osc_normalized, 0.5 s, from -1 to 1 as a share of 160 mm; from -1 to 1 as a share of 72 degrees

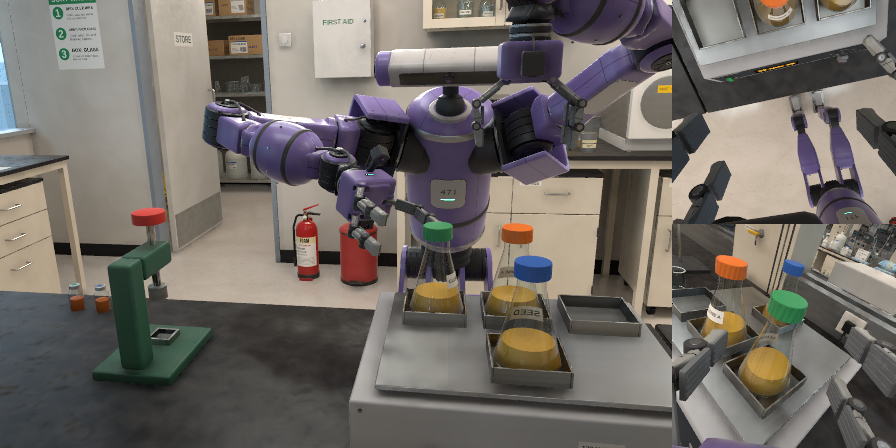R 625 -68 1124, 76 61 -24, 64 -77 7, 104. L 549 116 1249, 0 0 -100, 0 -100 0, 128. Camera 1524 -11 1390, -94 -18 -27, -18 98 -3

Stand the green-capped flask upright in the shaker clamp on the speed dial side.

[-0.191, -0.206, 0.163, -0.091, 0.111, 0.001, -0.63, 0.000, -0.001, 0.000, 0.000, 0.000, 0.000, -1.00]
